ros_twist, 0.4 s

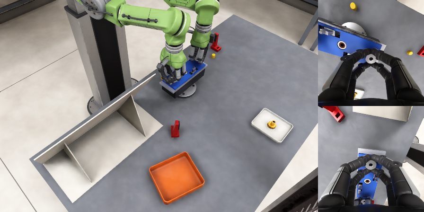R 513 -92 122, -1 0 -100, -99 -17 1, 0, tips 19 -6 146, 18 7 146, -18 5 146, -18 -8 146. L 513 68 123, 0 0 -100, -32 95 0, 0, tips 19 6 147, 18 -6 146, -18 -6 147, -18 6 147. Base. Camera 948 -607 828, -42 43 -80, 71 70 1

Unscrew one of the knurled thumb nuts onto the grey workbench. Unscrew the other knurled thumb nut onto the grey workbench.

right_twist: {linear: {x: 0.000, y: 0.000, z: 0.000}, angular: {x: 0.01, y: -0.01, z: 1.98}}
right_gripper: {position: 0.000}
right_thumb: {thumb_x: 0.000, thumb_y: 0.000, thumb_z: 0.000}
right_index: {index_x: 0.000, index_y: 0.000, index_z: 0.000}
right_middle: {middle_x: 0.000, middle_y: 0.000, middle_z: 0.000}
right_ring: {ring_x: 0.000, ring_y: 0.000, ring_z: 0.000}
left_twist: {linear: {x: -0.002, y: 0.000, z: 0.001}, angular: {x: 0.00, y: 0.00, z: 1.98}}
left_gripper: {position: 0.000}
left_thumb: {thumb_x: 0.000, thumb_y: 0.000, thumb_z: 0.000}
left_index: {index_x: 0.000, index_y: 0.000, index_z: 0.000}
left_middle: {middle_x: 0.000, middle_y: 0.000, middle_z: 0.000}
left_ring: {ring_x: 0.000, ring_y: 0.000, ring_z: 0.000}
cmd_vel: {linear: {x: 0.000, y: 0.000}, angular: {z: 0.000}}
